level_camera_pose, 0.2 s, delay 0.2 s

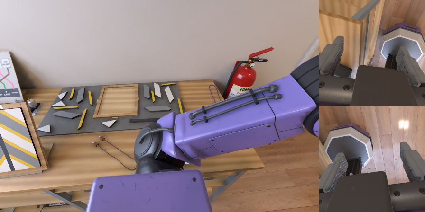R 348 448 -370, 0 100 0, 7 0 -100, 94. L 502 419 158, -19 95 25, 4 26 -96, 94. Base. Head 86 45. Camera 594, 0 71 71, 100 0 0
R587612158500600500507500400094 L626605290481595525504526404094 B500500500 E500500

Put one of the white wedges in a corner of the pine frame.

L597605331448578533509544411094
